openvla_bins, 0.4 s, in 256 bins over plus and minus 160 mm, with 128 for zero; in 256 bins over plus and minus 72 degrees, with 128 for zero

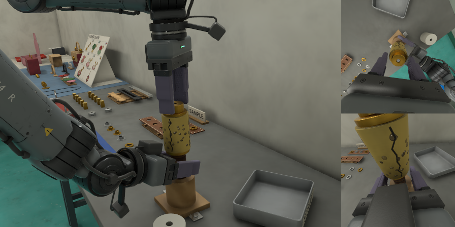R 21 103 671, 67 5 74, 72 17 -67, 64. L 7 -22 623, 7 94 32, -43 32 -84, 56. Base. Camera 417, -7 -94 -33

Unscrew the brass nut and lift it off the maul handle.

128 128 128 128 128 128 65 128 128 128 128 128 128 73 128 128 128
